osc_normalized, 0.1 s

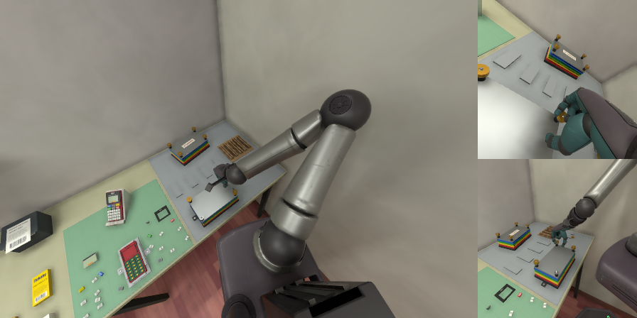R 402 104 958, 0 0 -100, 95 30 0, 22, tips 15 20 124, 16 70 125, 7 44 74, -10 40 66, -22 39 60. Base. Camera 13 133 1639, 58 -17 -80, -28 -96 0

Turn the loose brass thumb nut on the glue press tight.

[-0.003, -0.059, -0.002, 0.000, 0.000, 0.000, 0.51, 0.000, 0.000, 0.000, -0.005, 0.006, -0.002, 0.000, 0.000, 0.000, 0.000, 0.000, 0.000, 0.000, 0.000, 0.000, 0.000, 0.000, 0.000]
